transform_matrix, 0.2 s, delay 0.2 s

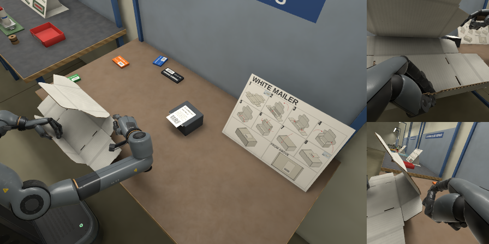R 505 -247 988, -16 51 -85, 50 78 37, 0, tips 35 77 94, 30 110 121, 6 40 65, -13 38 59. L 312 3 878, 18 -70 -69, -98 -4 -21, 0, tips 17 -36 122, 24 -48 123, 6 -55 123, -14 -59 119. Base. Camera 284 -877 1811, 42 46 -78, 74 -68 0
right matrix: -0.852 0.499 -0.156 0.505 0.365 0.781 0.507 -0.247 0.375 0.375 -0.848 0.988; gripper: 0.000; thumb: 0.035 0.077 0.094; index: 0.030 0.110 0.121; middle: 0.006 0.040 0.065; ring: -0.013 0.038 0.059
left matrix: -0.114 -0.978 0.177 0.312 -0.713 -0.044 -0.700 0.003 0.692 -0.206 -0.692 0.878; gripper: 0.000; thumb: 0.017 -0.036 0.122; index: 0.024 -0.048 0.123; middle: 0.006 -0.055 0.123; ring: -0.014 -0.059 0.119
base: 0.000 0.000 0.000

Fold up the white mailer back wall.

right matrix: -0.708 0.663 -0.244 0.507 0.372 0.644 0.669 -0.238 0.601 0.383 -0.702 0.992; thumb: 0.036 0.077 0.095; index: 0.029 0.110 0.121
left matrix: -0.109 -0.979 0.171 0.313 -0.717 -0.042 -0.696 0.004 0.689 -0.198 -0.697 0.876; thumb: 0.024 -0.065 0.109; index: 0.023 -0.031 0.113; middle: 0.006 -0.043 0.116; ring: -0.014 -0.058 0.118
base: 0.000 0.000 0.001
